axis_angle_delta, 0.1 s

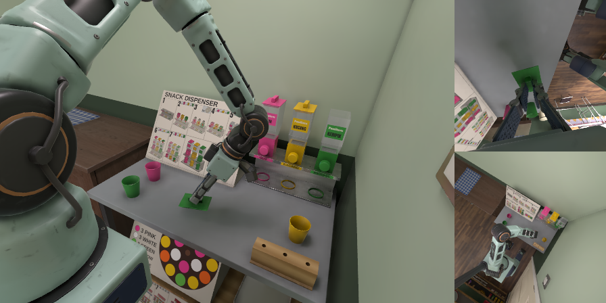R 399 18 78, -14 48 -87, -96 -29 -1, 13. Base. Camera -32 -270 506, 80 37 -48, 45 -89 5

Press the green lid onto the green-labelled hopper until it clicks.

position: 0.7 -1.1 5.7; rotation: 0.04 0.01 -1.00 4.6; gripper: 0.0
